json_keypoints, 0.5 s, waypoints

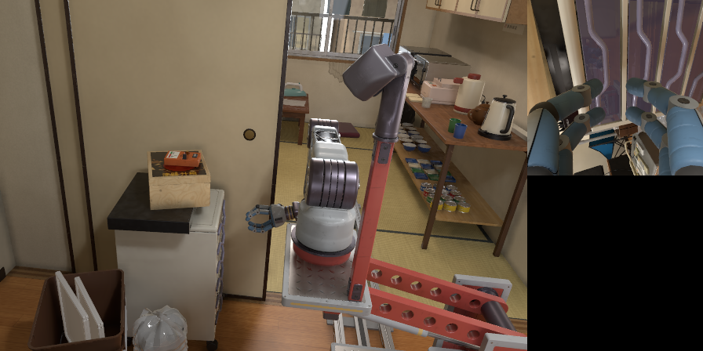R 551 -521 569, 95 9 -29, -29 -3 -96, 24, tips 18 -20 147, 18 20 147, -18 20 147, -18 -20 147. Base. Camera 428 1014 1469, 5 -91 -41, -99 -8 7
{"arm": {"points": [436.6, -532.1, 603.9, 557.3, -520.5, 590.3, 544.6, -521.7, 548.2], "thumb": [18.4, -20.2, 146.5], "index": [18.4, 19.8, 146.8], "middle": [-18.4, 19.8, 146.8], "ring": [-18.4, -19.9, 146.8]}, "base": [0.0, 0.0, 0.000]}

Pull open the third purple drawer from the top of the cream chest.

{"arm": {"points": [434.4, -532.0, 481.1, 555.1, -520.4, 467.4, 542.4, -521.6, 425.4], "thumb": [18.4, -20.2, 146.8], "index": [18.4, 20.3, 147.1], "middle": [-18.4, 20.3, 147.1], "ring": [-18.4, -20.4, 147.1]}, "base": [0.0, -0.1, 0.000]}
